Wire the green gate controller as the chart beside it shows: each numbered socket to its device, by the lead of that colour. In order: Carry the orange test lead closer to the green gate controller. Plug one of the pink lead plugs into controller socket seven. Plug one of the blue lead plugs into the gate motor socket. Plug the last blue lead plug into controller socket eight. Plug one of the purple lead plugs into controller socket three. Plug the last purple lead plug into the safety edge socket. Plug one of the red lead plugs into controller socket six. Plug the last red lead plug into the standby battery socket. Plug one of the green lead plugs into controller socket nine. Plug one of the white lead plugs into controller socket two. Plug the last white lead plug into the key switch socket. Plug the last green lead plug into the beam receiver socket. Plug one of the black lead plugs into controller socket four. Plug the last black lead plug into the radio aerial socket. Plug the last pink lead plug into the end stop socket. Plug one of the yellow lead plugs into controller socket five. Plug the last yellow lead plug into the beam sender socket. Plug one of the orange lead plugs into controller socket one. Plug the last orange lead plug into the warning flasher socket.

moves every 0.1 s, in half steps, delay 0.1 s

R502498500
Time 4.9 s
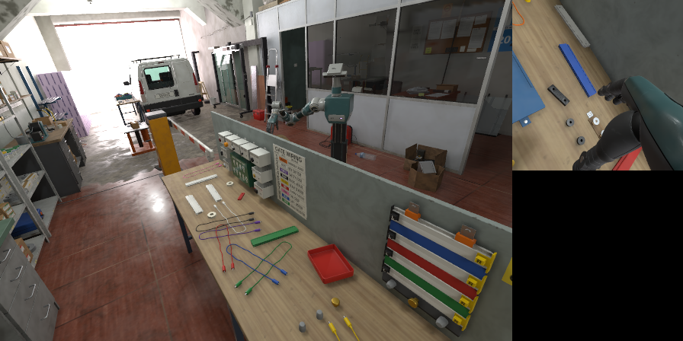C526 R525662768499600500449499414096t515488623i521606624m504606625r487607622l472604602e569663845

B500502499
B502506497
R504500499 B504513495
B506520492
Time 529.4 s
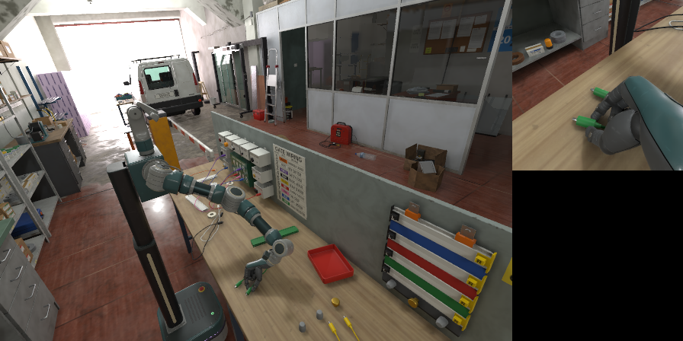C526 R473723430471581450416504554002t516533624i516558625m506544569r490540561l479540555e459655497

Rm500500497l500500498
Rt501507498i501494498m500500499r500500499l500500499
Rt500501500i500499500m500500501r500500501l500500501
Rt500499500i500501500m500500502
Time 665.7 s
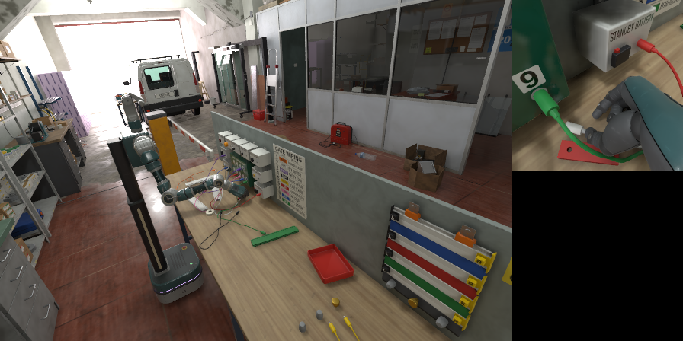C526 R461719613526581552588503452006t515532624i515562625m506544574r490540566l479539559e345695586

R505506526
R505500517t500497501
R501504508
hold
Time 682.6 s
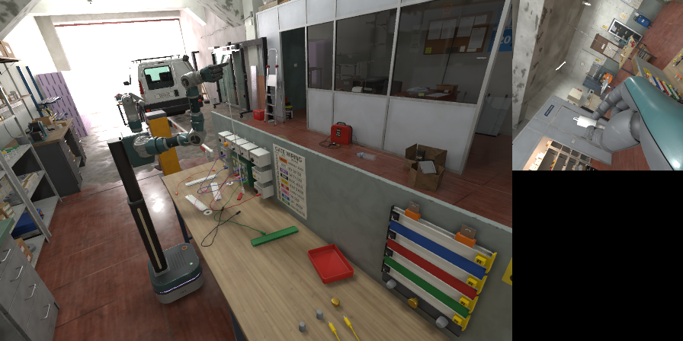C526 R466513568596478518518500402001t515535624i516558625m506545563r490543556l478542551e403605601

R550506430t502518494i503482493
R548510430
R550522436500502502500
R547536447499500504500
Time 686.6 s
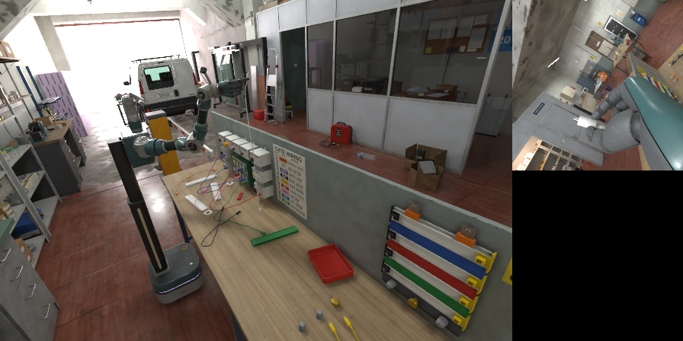C526 R488529547597483517518500402002t515534624i516558625m506545563r490543556l478542551e402610589

hold
hold
hold
hold
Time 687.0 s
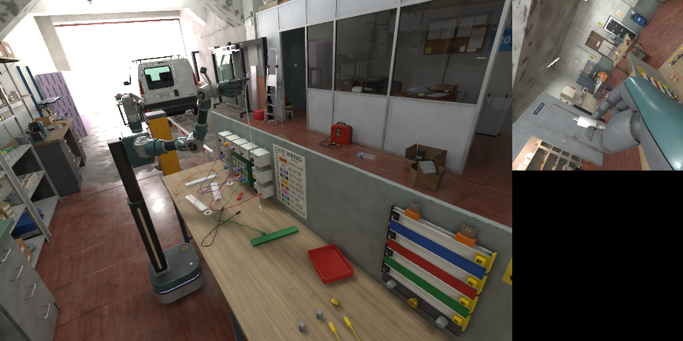C526 R488529547597483517518500402002t515534624i516558625m506545563r490543556l478542551e402610589

hold
hold
hold
hold
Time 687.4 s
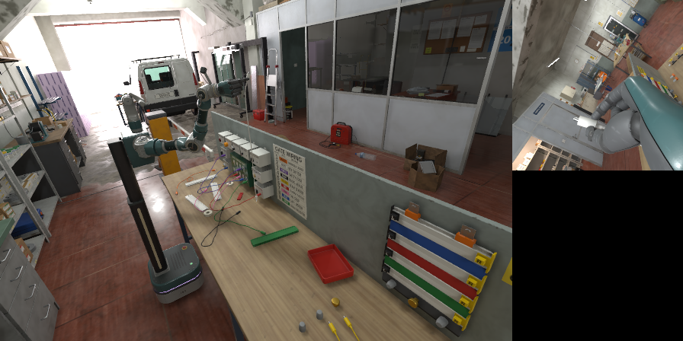C526 R488529547597483517518500402002t515534624i516558625m506545563r490543556l478542551e402610589

hold
R492522501498500502500
R490548502499500504500t502508498
R488576500499500506500
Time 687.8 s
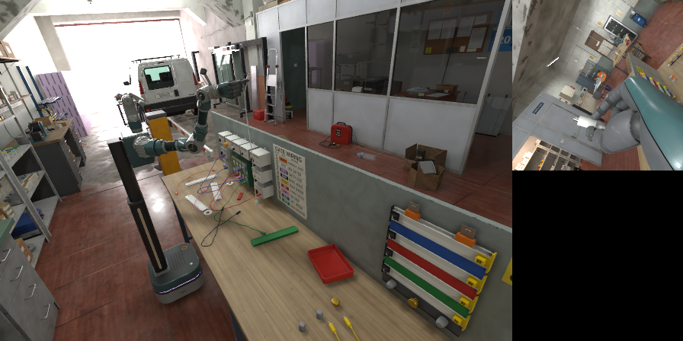C526 R487533547597484517518500402002t515534624i516558625m506545563r490543556l478542551e402612589

R484594501497498509500t502510497i501490497
R475600498498496511500i501491497e486592478
R467598496499494514500t502512497i502489497
R458594491499492516500t502513496i502488496
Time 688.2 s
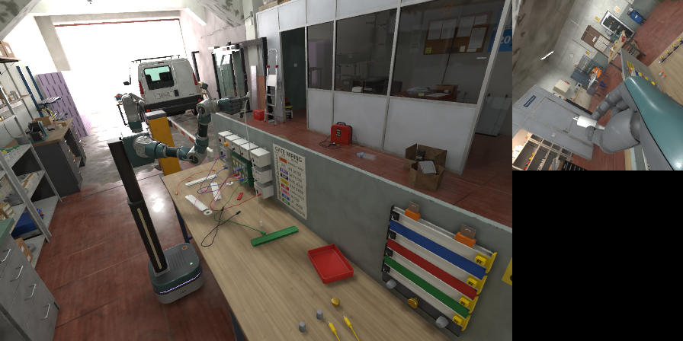C526 R484552547598490519519500402002t516534624i516558625m506545563r490543556l478542551e401629587

R456594492499492516500t502515495i503486494
R454592492499490516500t502516494i503484493
R452592492497488519500t502518494i503482493
R449590489497488519500i502483493
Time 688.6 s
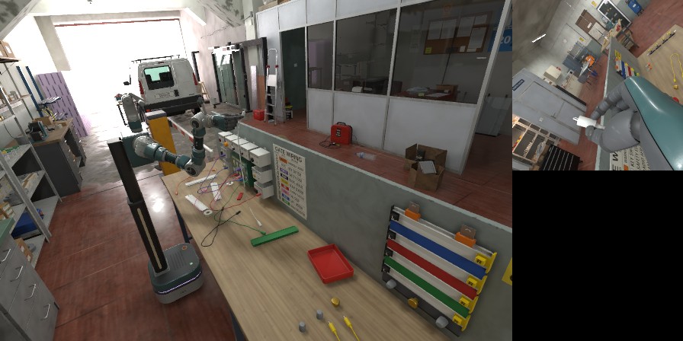C526 R475573545597502526526502403001t516535624i517557625m506545563r490543556l478542551e396645583

R449590489499490518500e464560480
R452590490499490518500e465556484
R454592492498488521500
R457592496498488523500
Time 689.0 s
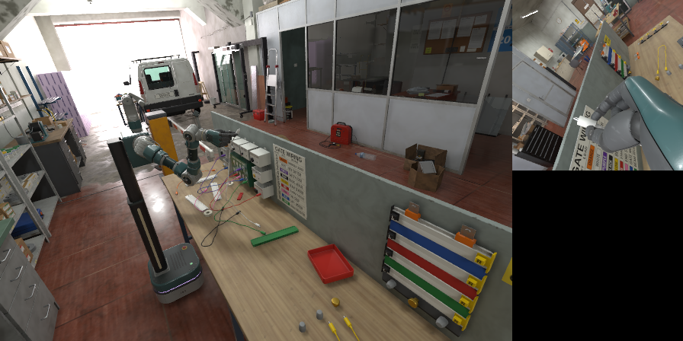C526 R465593543593515533532505406001t516535624i516557625m506545563r490543556l478542551e389658580

R460594501496488523500
R465594506496488525500
R470596512495488527500
R472594515495488529500
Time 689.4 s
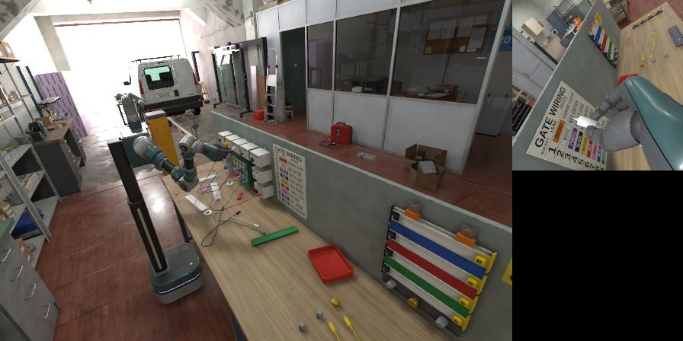C526 R458613543586531540539508408001t516535624i516557625m506545563r490543556l478542551e382668580

R477596518493486530500t502516495i503486495
R480596522493486530500t502517494i503484494e462532491
R482598526493486532500t501512496i501489496
R487594529493488532500t501510497i500490497
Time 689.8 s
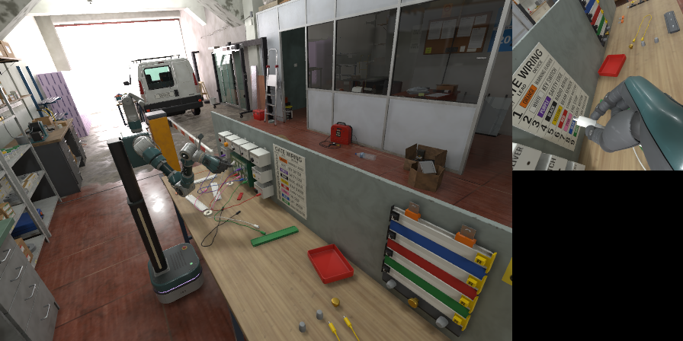C526 R453635547573550546546513412001t516535624i517558625m506545563r490543556l478542551e374677580

R496594535491488530500t501508498i501492498
R508590543491490528500i501492497
R519584551490492526500
R533576559492494522500
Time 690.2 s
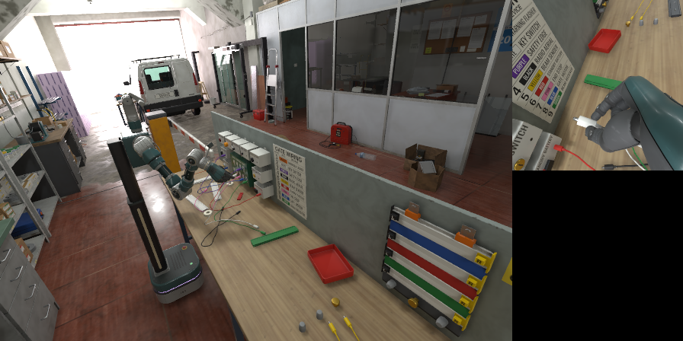C526 R453655555557567547549518415002t516534625i516558625m506545563r490543556l478542551e367682581

R540570564491494518500
R542560562493496516500
R538550556492498512500
R528536544494498509500
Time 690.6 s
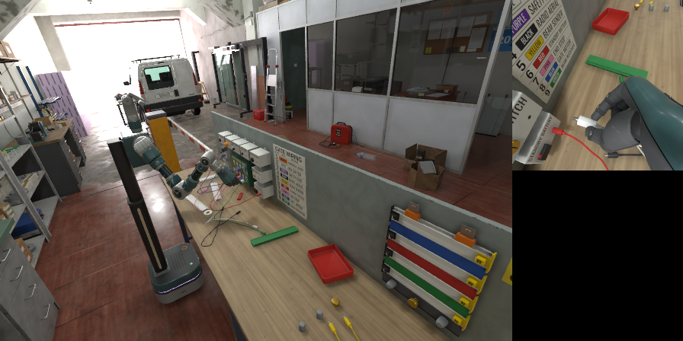C526 R462670568546577545549520415002t516534625i516558625m506545563r490543556l478542551e367684585

R517524529
R507510515498500502500
hold
hold
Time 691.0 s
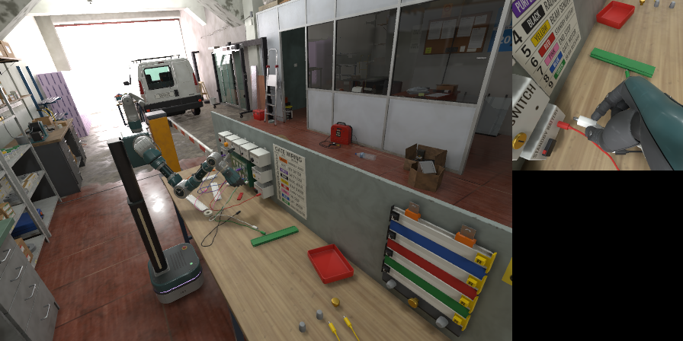C526 R465675573543580543549519415002t516534625i516558625m506545563r490543556l478542551e368684589

hold
hold
hold
R498496500
hold
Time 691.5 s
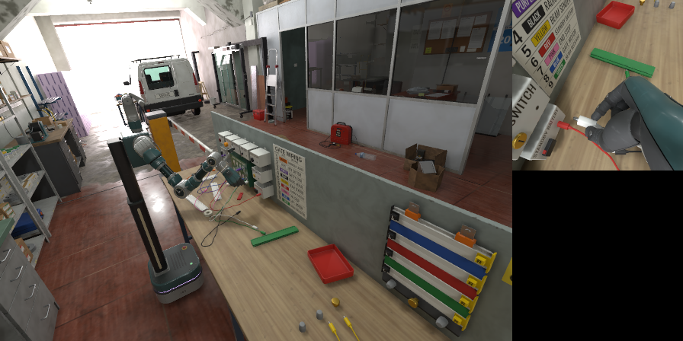C526 R465675573543580543549519415002t516534625i516558625m506545563r490543556l478542551e368684589

hold
hold
R498500498
R504518489498506498500
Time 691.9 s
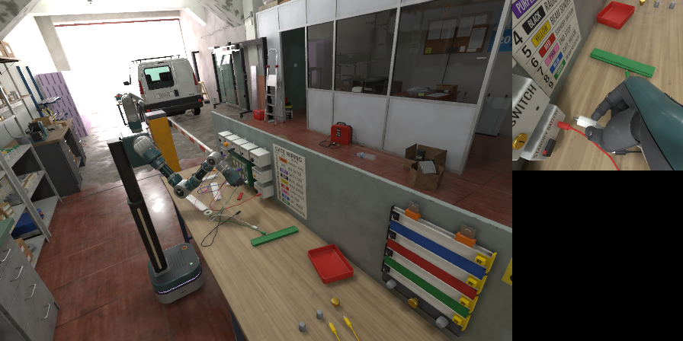C526 R466675573543580543549519415002t516534625i516558625m506545563r490543556l478542551e368684588

R510538476495514497500
R516560465493522497500e482512501
R519572458491528496500i501493498e482512503
R521580460489528496500t501510497e485510507
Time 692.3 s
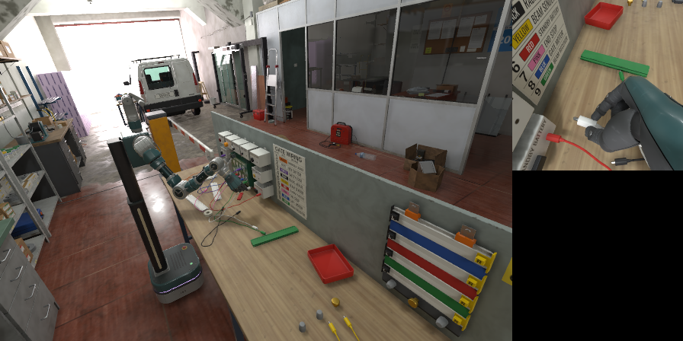C526 R469684567549580535540516410002t516534625i516558625m506545563r490543556l478542551e366686589

R522584466489524496500t501511496i502491497
R524588477489518496500t501512496i502488496
R524592486489512496500t501513495i502486495
R523592492491510496500t501515495i502485494
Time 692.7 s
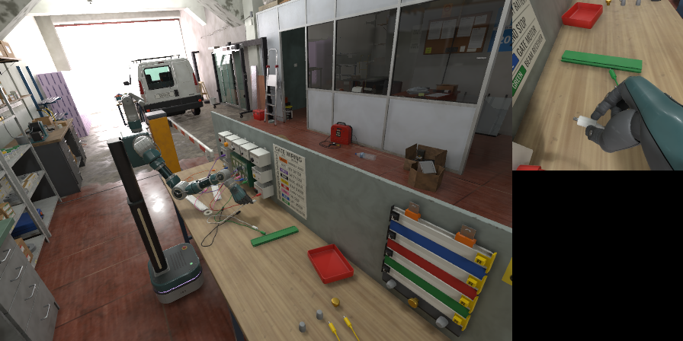C526 R475702560555581521526508404001t516535624i516558625m506545563r490543556l478542551e363688591

R521590494493508497500t502517494i503484493
R518574501495506497500
R514550501i503484494
R507526503t500510496i501491497
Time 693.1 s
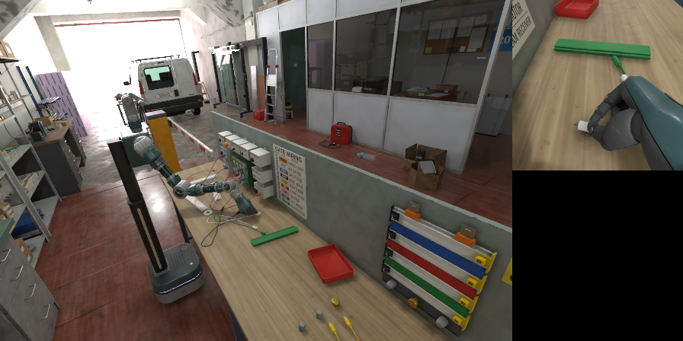C526 R480720559557580515521503402000t516541622i517551623m506545563r490543556l478542551e364688594

Rt500508497i501494498
Rt499502499i500499500m500500501r500500501l501499501
Rt499501500i500501500m500500503r500499502l501499502
Ri499500500m500499504r500498503l501499503
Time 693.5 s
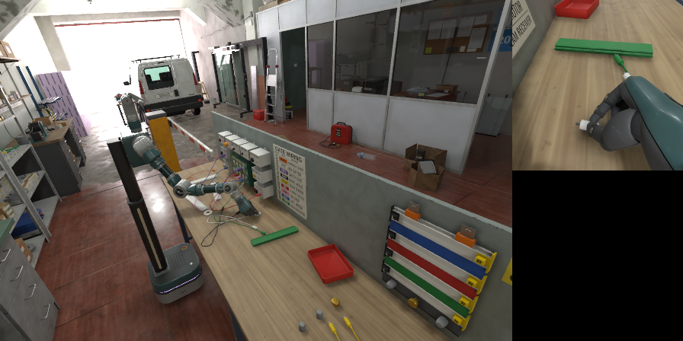C526 R481720558558580515521503402000t517539623i517552624m506545563r490543557l478541552e365687594

R498498500500500500500
Rt499504499i500497499
Rt499502499i500499499m500500501
Ri500498499r500500501
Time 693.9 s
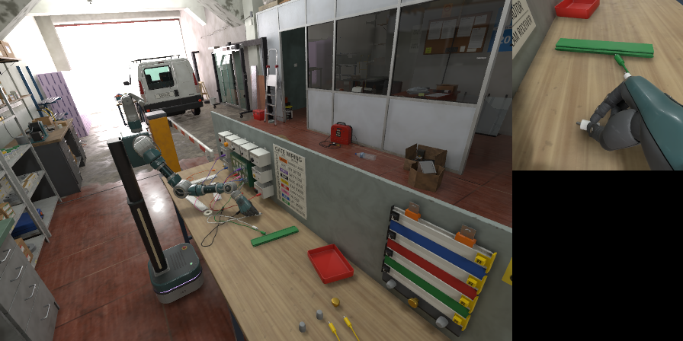C526 R481720558558580515521503402000t516540623i517553624m506544567r490541559l479541554e365687594

Rt500504499i501497499
R496498501t500505499i501496499r500501500
R496498501500500500500t500506498i501494498m500500499r500501499l500500499
R498498500t500507497
Rt500508497i501493497m500501498r500500498
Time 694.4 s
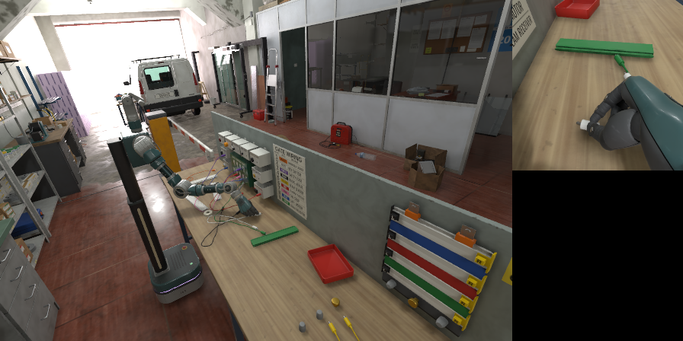C526 R481720559559580515521503402000t516540623i517553624m506544567r490542559l479541554e365687594

Rt500507497
Rt500501499i500500499m500500502r500499501l501500501
Rt499491501i499510501m500498504r500499505l501498503
Rt499486502i498515502m500497505r500499504l500499506
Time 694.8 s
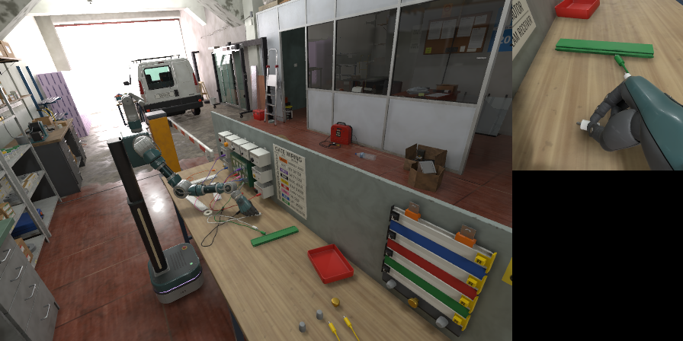C526 R481720558558580515521503402000t516540622i517553623m507544567r490541559l479541554e365687594

Rt499485502m500499504l500499505
Rt499490501r500500502
Rt500497500m500500502
Rm500500502r500500502
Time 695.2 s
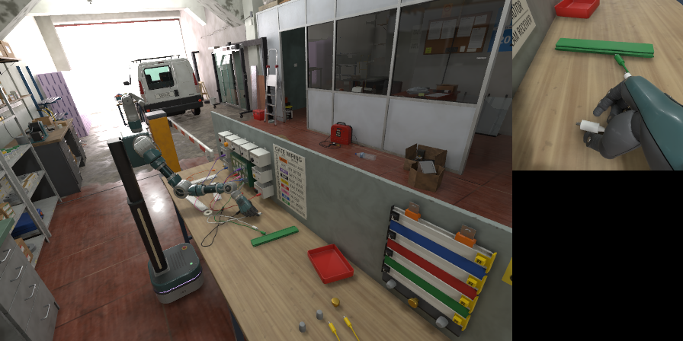C526 R481720558558580515521503402015t515525624i515567625m507543572r490541563l479539559e365687594

R496498501t500501500r499500502
R496502503500500502500m500501501
R496506503m500501501
Rr500500501
hold
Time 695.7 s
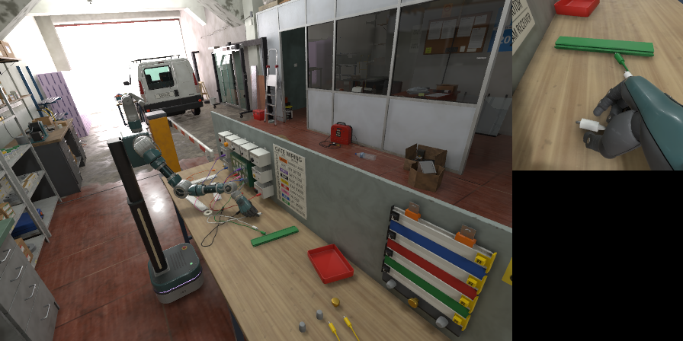C526 R481721559558580515521503402014t515525624i515568625m507543573r490541565l479539560e365687594

hold
R492498503498492500500
R491500508498484500500t500505499i500495499r500500499
R493502505498486500500t500502500i500498500r500499500
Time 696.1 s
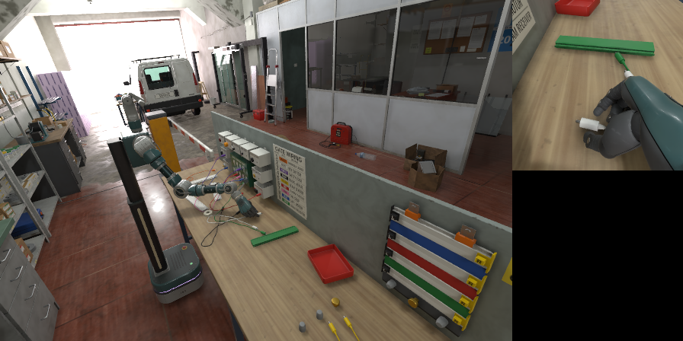C526 R481722559557581516523503403015t515526624i515568625m507543574r490541566l479539560e364688594

R496504503500494500500t500504499i500496499
R498504500t501510498i501491498m500500497r500500498l500500498
Rt500501500i500499500m499500500r500501500l501500500
Rt501506499i501494499m500500499r500501499l500500499
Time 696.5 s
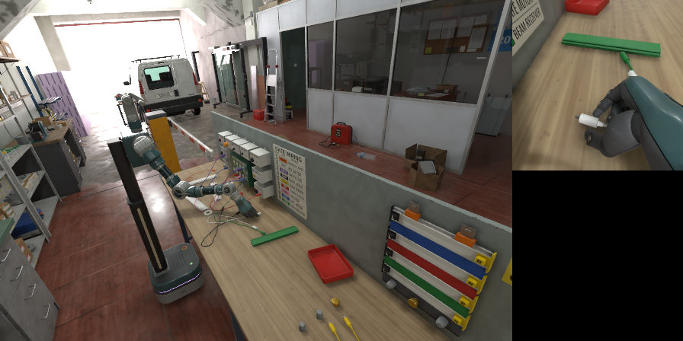C526 R480722560556581519529502404006t515531623i516562624m507543573r490540565l479539559e363688592

Rt499494502i499506502m500500502r500500501l500500501
Rt499494501i499507501
Rt499492501i499508501
Rt499504500i499503500
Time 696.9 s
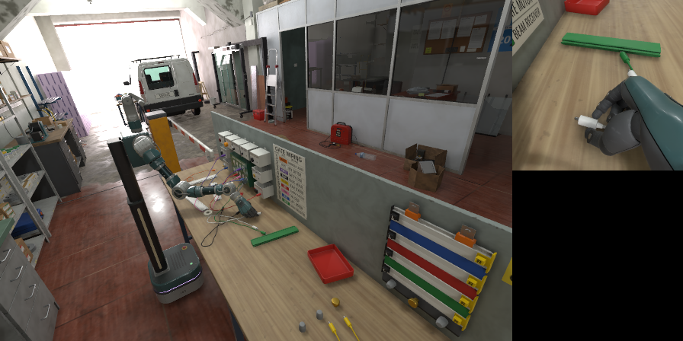C526 R480722560556581519529502404008t515530624i516563625m507543574r490540565l478539559e363688592

Rt500506500i500502501
Ri500502501
Rt500506500
hold
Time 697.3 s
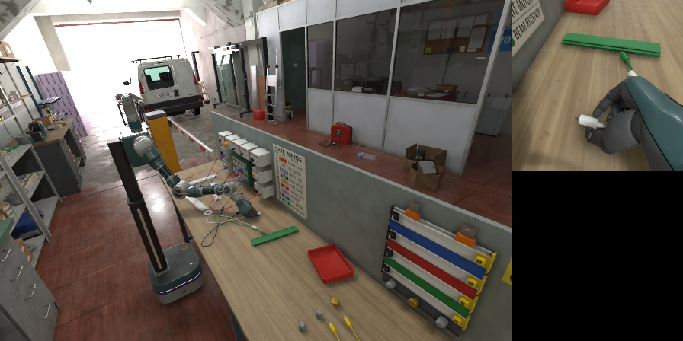C526 R480722560556581519529502404006t515533624i516565625m507543574r490540566l478539559e363688592

Rt499504500
Rt499505500
Rt499505500
Ri499502500
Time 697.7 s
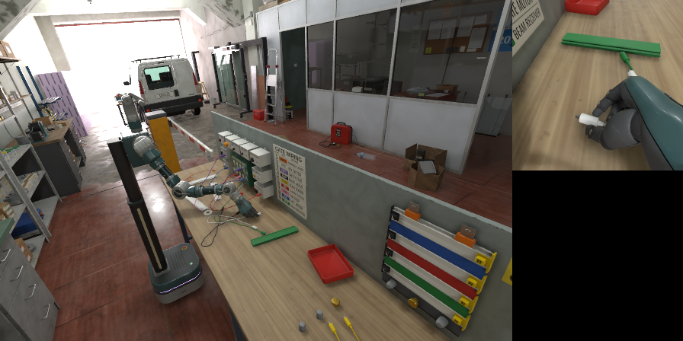C526 R480722560556581519529502404002t516537625i516565625m507543574r490540566l478539559e363688592

Rt500505498i500496499
R498502500t500508497i501491498m500500497r500500498l501500498
Rt500510496i501488497r500500497
Rt500510496m500500497l501500497
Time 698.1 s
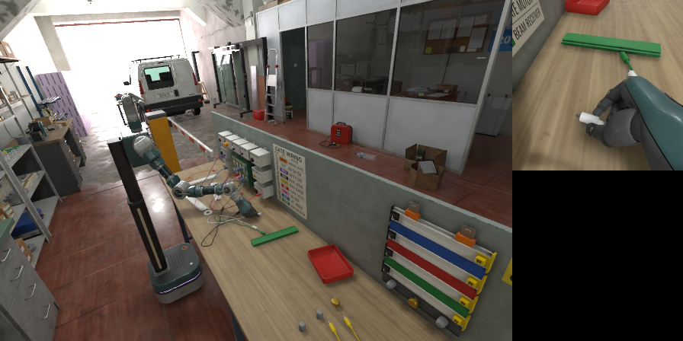C526 R480722559556581519529502404000t516539625i516565625m507543574r490540565l479539559e363688592

Rt500511496i501489497m500500497r500500497
Rm500500497r500500497l501500498
Rm500500497l500500498
Rm500500497r500500497l500500498
R494490501t501516494i502484495m500500497l500500498
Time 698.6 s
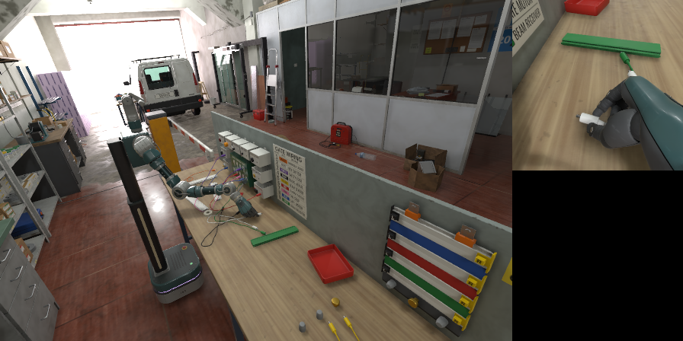C526 R480722559556581519529502404000t515539624i515564625m507543568r490540561l479539555e363688592

R490470500t502518493i503481494m500500497r500501497l500501498
R487442496t502516494i503484495m500500497l500501498
R484424493t501510496i501491497
R482412491t501508497i501493498m500501498r500501499l500501499
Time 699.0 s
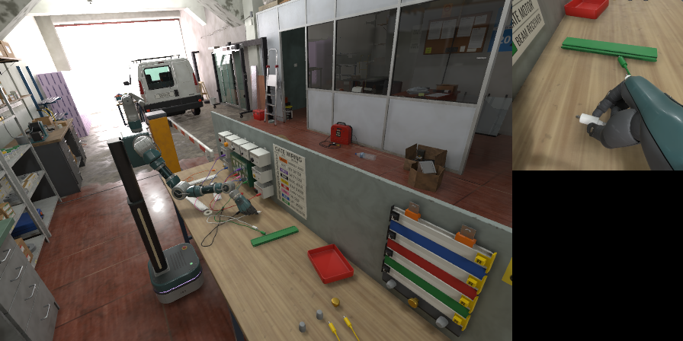C526 R479717559556581519529502404000t515539624i516563625m507544565r490541558l479540553e362689592

R482410491l500501499
R482410493500498500500m500501499
R482412499502496502500r499501499l500501499e513488481
R480418516507492503500e515486483
